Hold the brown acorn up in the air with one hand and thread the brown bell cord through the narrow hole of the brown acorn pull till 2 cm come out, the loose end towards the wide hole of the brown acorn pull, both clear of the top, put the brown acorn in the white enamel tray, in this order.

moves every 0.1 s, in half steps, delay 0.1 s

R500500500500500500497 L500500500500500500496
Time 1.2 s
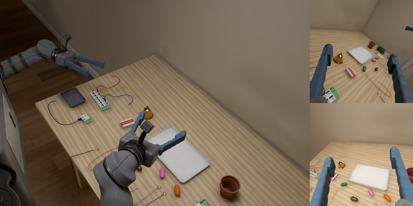C545 R514667396546529584587503451124e487691270 L447700502593507463467465412124e319710479

R500508500504500499500 L492502489500502498500
R500518500508498499490 L477508472499504494487
R496534501516496497500 L455516445500506490500
R492548501521494494483 L437522420499510484491
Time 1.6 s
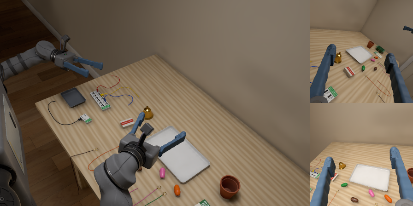C545 R514669396546526585588504452114e484694268 L444701498592505461465466413111e317712475

R488560502525492493500 L425530402501512482500
R488566502527492493491e405576469 L420534395500512480490
R488570502528490495500e406568472 L419538391500514480500
R489572504528488495491 L419540391498514480489
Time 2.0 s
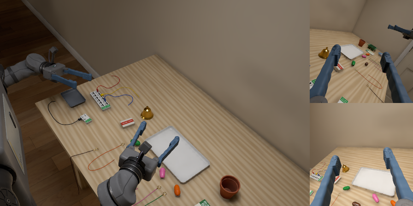C545 R513679396542512590590508457098e471706263 L432706482590495456457470415092e310716456

R487572504528486495500 L419546391500514480500
R485572507526484497489 L421550392500514480487
R486574511524482498500 L426554394501512482500
R484576513520480500488 L428560393501512484485
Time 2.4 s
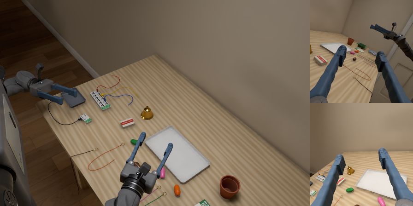C545 R510691398534498594594511466077e461710259 L419714465586486451449476418068e304715439

R485578517516476501500 L432568394503512485500
R483578519513472502486e549458499 L436576396506512487483
R482580524507468503500e565450511 L443584401508510488500
R478584526500464502500e577446523 L450592403509508492497
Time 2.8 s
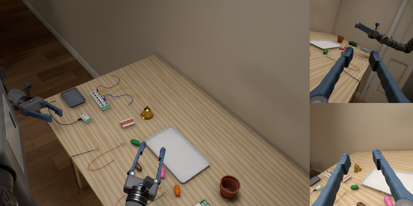C545 R508703401521490597597514481051e467704259 L409725448582480446443482420036e300711427

R477584529492460501500 L462598411511506496500
R479582528486458501500 L472602422514504501500
R479576528478458500500 L484600434517502505500
R481570528473458497500 L492596447518500509500
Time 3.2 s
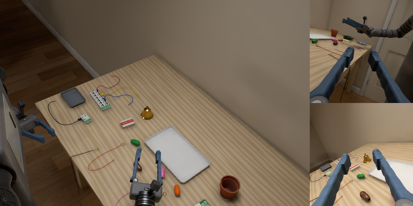C545 R504717406499495600599514502051e481695265 L404741435581482444442488420034e299709422

R482562526468460494500 L501588459518500511500
R484556523468462490500 L506580468519498513500
R485550519465464488500 L510574478519496515500
R487546517465466486500 L513568481519496517500
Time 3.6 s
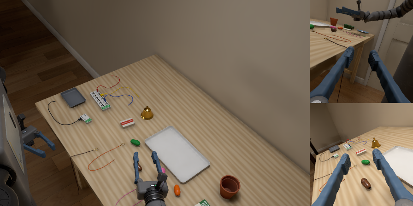C545 R501726410477512597597512521051e493685274 L404755429582493444443493418034e300711420

R488542514467466484500 L516564487519496517500
R490538514466466482500e558420573 L519560491517494517500
R490536512466466480500 L519556492517494517500
R492534512467468477500 L519554494518494519500e511508472
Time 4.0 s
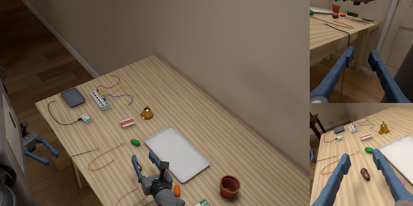C545 R499732412464529589593509535051e500677282 L407764427584504446446495416034e301711418

R492534510467468475500 L520550496516494519500e511506472
R491532508469468475500 L522548498516492519500
R493530507469470475500 L522546500516492519500
R493530505471470473500 L520542500516492519500
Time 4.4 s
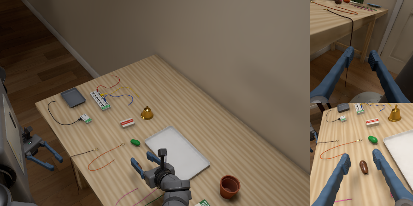C545 R498738414453551573585504552051e508662297 L411773426585519451450498413034e303713413

R494528503473472472500 L518540501514494520500
R494524503475474474500 L516536501513494518500
R496518503480478479500 L514528501511494514500
R498514502485484484500 L510520500508496511500
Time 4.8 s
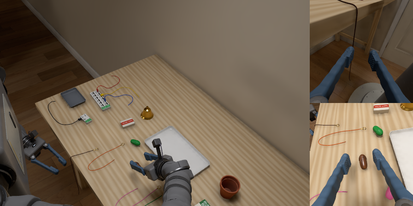C545 R497742414452566558577500564051e510653309 L413779426584531455453500412034e305714411

R498508500490490492500
L504504499503498504500
hold
hold
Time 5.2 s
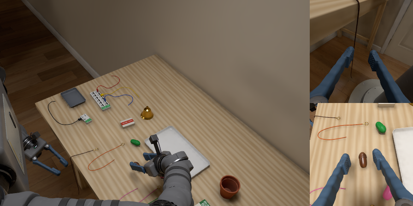C545 R497743414452570553574500567051e510651313 L414780426583535457454500411034e305714410

hold
R499510504 L514504499
R496520511500502500500 L528508499
R493532516500504500500 L542512496
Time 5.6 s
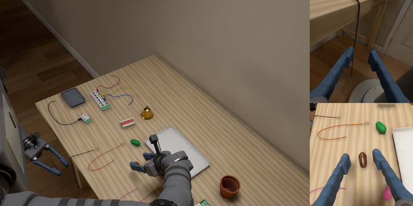C545 R496744415452570553574500567051e510651313 L415780426583535457454500411034e305714410

R491536516 L548514495
R488538514500504500500 L550514495
R490536514e499518518 L548514495
R492530510 L536512496
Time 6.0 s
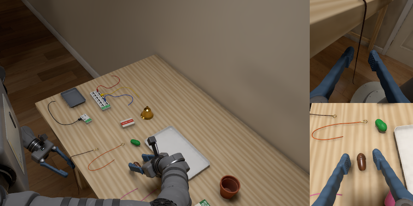C545 R495749417453570554575500566051e510655315 L423783426584534457454500411034e309718411

R495522507 L526508497
R497514505 L516504497
hold
hold
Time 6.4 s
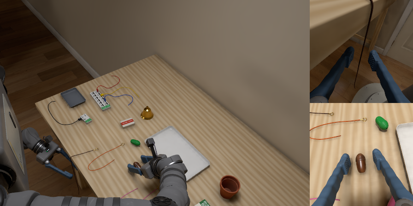C545 R494753418453570554576500565051e510657318 L427784425583535457454500411034e312722411

R500500500 L500500500
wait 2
R500500500500500500460 L500500500500500500466
R500500500500500500460
R500500500500500500460
hold
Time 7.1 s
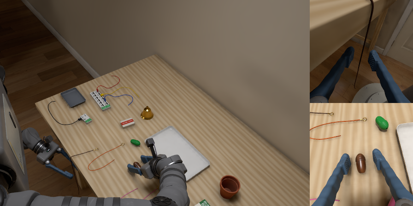C545 R494753418454570554576500565051e510657318 L427784425583535457454500411016e313722411

R500500500500500500460
R500500500500500500478
hold
hold
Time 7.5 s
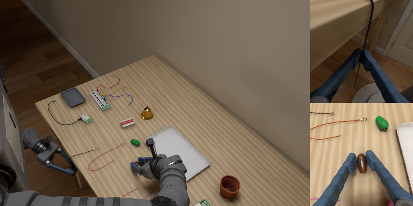C545 R494753418454570554576500565021e510657318 L427784425583535457454500411000e313722411

R500496500 L496494499
R500492500 L491482494e492490487
R498480500502500500500 L484464489498500500500e481478483
R498470500504500501500 L476442482496502501500e470466479
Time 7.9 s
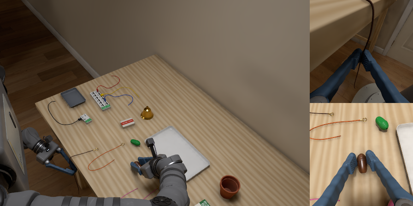C545 R494753418454570554576500565021e510657318 L427783425583535457454500411000e312721411

R494454503507500505500 L471418477492504503500
R489440506510500510500 L471396475489506504500
R481428509515498516500 L478382482481508506500
R474420513522498518500 L490372490473512507500e468474538
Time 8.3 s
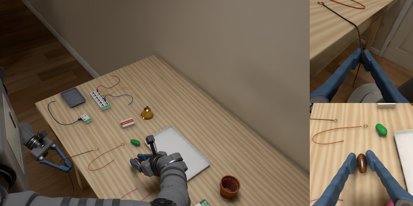C545 R493746419452568556576500565021e510655315 L423771422582535455453497412000e306715408

R468416516524498522500 L502374500465516510500e485500564
R465418519527498524500 L516380507462520515500e504522587
R463424521527498526500 L525390516460520517500
R461432521529498525500 L533396525461522519500
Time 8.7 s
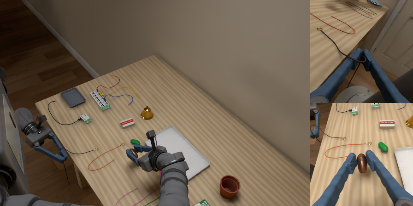C545 R488731422444553564575500566021e510658307 L423749421575531442447477419000e303714421

R463436521529498523500 L538404530461522521500
R461440521529498523500 L543408533462522523500
R461442521527498526500e492548487 L545408535464522525500e586556625
R461446519527498526500e490552492 L547408536466522525500
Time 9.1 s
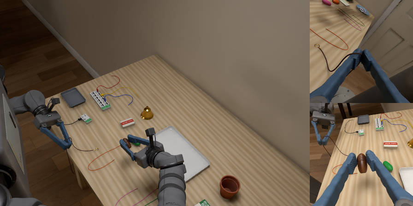C545 R481721425437535570574500567021e509666304 L429733426564525427442453433000e313723442

R461448521529498527500e489556494 L548406538468522526500
R461450521529500527500 L550402540469522528500
R461450521532500529500 L550396540471522530500
R461452521532498529500 L552390539473522531500
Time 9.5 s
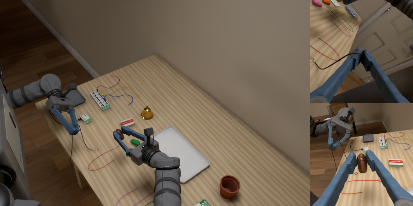C545 R476714428433517573574500568021e507672304 L436720431552520417443436448000e326728457

R463456521532498529500 L550386540475522531500e633500608
R465458521532498529500 L548382538477522529500e634490598
R467462520530498529500 L543380537481520528500e631482586
R469464520530500529500 L539376534482518526500
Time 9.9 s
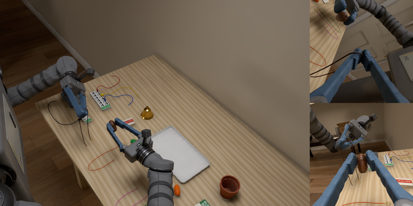C545 R469705432432491572573500569021e503687307 L445699438536515408451419468000e353728479

R473468517529500527500 L536374530486516523500
R474470515529500527500 L531372525487514521500
R478472514527498526500 L528372521489512518500e611458553
R478476514527498526500 L524370520491510516500e608454543
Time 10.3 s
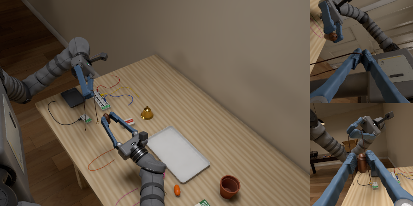C545 R464700435434469569572500569021e498698311 L451679443525512404460411478000e372721491

R480478514525498526500 L519368517492508512500
R482482513525500526500 L517366513494506509500
R486482511523500524500 L512370510495504507500
R487486508522500520500 L509378506495504505500e584440527
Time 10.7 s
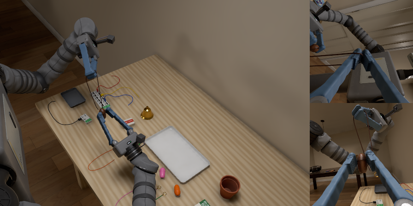C545 R461697437439451562571500570021e492708317 L454658446520510403466407484000e388712498

R491488508520500519500 L505392505e573446519
R493490505515498516500 L502408502e561454513
R495494505512500512500 L502428502498500500500
R496496503507500507500 L502450502
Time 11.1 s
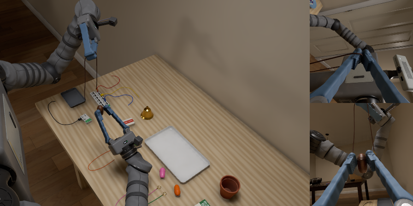C545 R460695438444439556571500570021e488713322 L455640447518509402467407485000e399703501

R496498503505500505500 L502470500
L500486500
hold
hold
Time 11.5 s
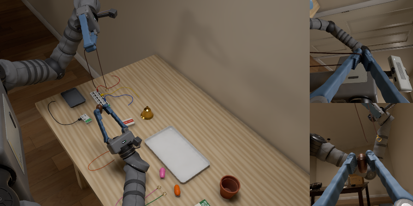C545 R459694439446435554571500570021e487715323 L455635447518509402468406485000e401701502

hold
hold
hold
hold
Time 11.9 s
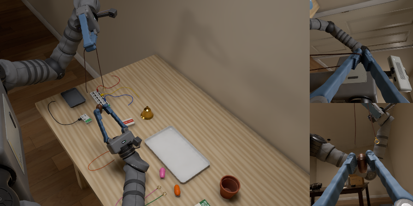C545 R459694439446435554571500570021e487715323 L455635447518509402468406486000e401701502

hold
hold
hold
hold
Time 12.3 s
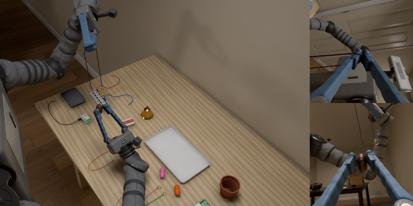C545 R459694439446435554571500570021e487715323 L455635447518509402468406486000e401701502

hold
hold
hold
hold
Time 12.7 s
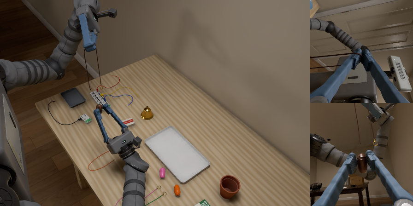C545 R459694439446435554571500570021e487715323 L455635447518509402468406486000e401701502

hold
hold
hold
hold
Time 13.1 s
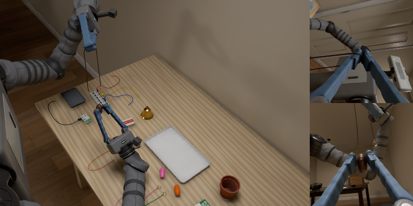C545 R459694439446435554571500570021e487715323 L455635447518509402468406486000e401701502

hold
hold
hold
hold
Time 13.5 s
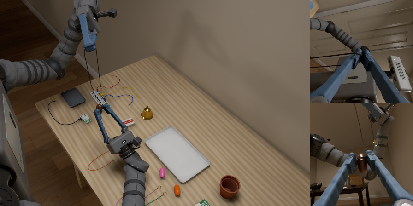C545 R459694439446435554571500570021e487715323 L455635447518509402468406486000e401701502

hold
hold
hold
hold
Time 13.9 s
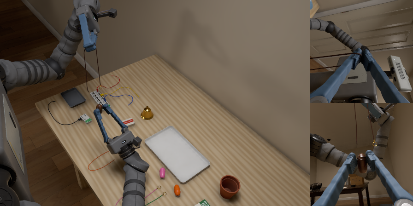C545 R459694439446435554571500570021e487715323 L455635447518509402468406486000e401701502

hold
hold
hold
hold
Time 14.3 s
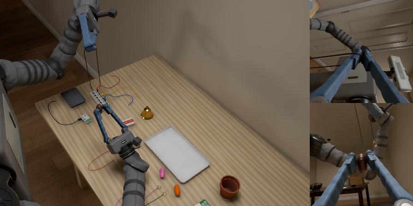C545 R459694439446435554571500570021e487715323 L455635447518509402468406486000e401701502

hold
hold
hold
hold
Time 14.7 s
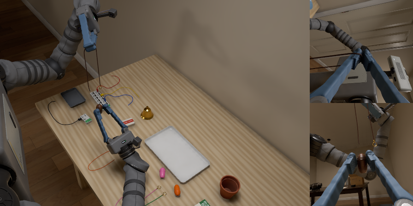C545 R459694439446435554571500570021e487715323 L455635447518509402468406486000e401701502

hold
hold
hold
hold
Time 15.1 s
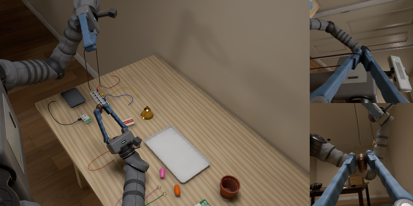C545 R459694439446435554571500570021e487715323 L455635447518509402468406486000e401701502

hold
hold
hold
hold
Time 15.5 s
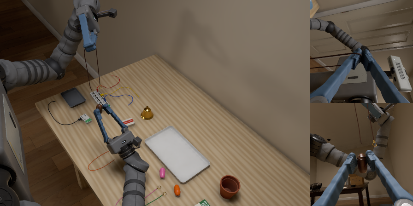C545 R459694439446435554571500570021e487715323 L455635447518509402468406486000e401701502

hold
hold
hold
hold
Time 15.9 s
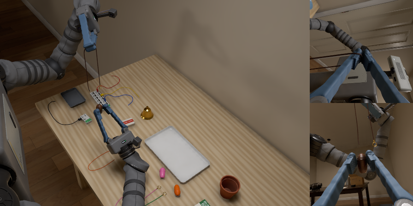C545 R459694439446435554571500570021e487715323 L455635447518509402468406486000e401701502

hold
hold
hold
hold
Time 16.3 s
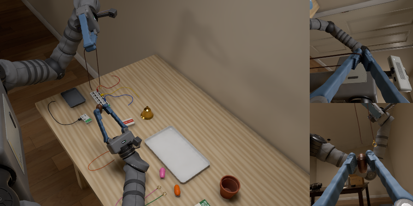C545 R459694439446435554571500570021e487715323 L455635447518509402468406486000e401701502

hold
hold
hold
hold
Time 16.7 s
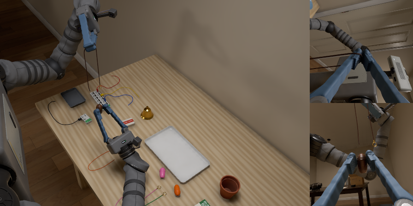C545 R459694439446435554571500570021e487715323 L455635447518509402468406486000e401701502

hold
hold
hold
hold
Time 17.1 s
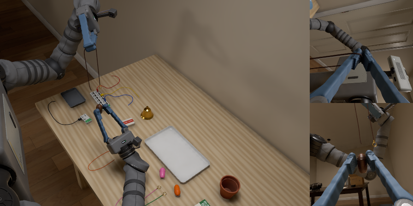C545 R459694439446435554571500570021e487715323 L455635447518509402468406486000e401701502

hold
hold
hold
hold
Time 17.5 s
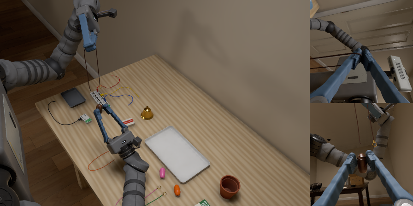C545 R459694439446435554571500570021e487715323 L455635447518509402468406486000e401701502

hold
hold
hold
hold
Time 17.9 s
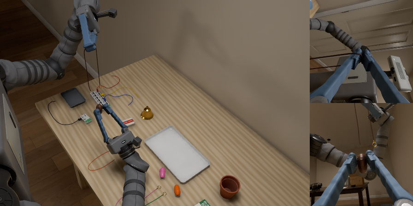C545 R459694439446435554571500570021e487715323 L455635447518509402468406486000e401701502

hold
hold
hold
hold
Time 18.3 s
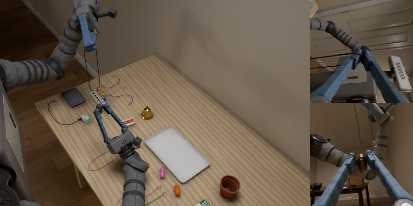C545 R459694439446435554571500570021e487715323 L455635447518509402468406486000e401701502

hold
hold
hold
hold
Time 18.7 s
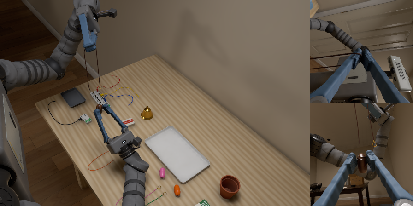C545 R459694439446435554571500570021e487715323 L455635447518509402468406486000e401701502

hold
hold
hold
R495500507497500494500 L500506500
R488500514496500491500e515482505 L500514500
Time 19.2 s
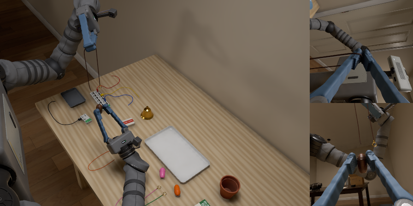C545 R459694439446435554571500570021e487715323 L455635447518509402468406486000e401701501

R480500522493500483500e520474509 L500524500
R474500527490500479500 L500530500
R472500527490500479500 L500530500
R476500525491500481500 L500528500
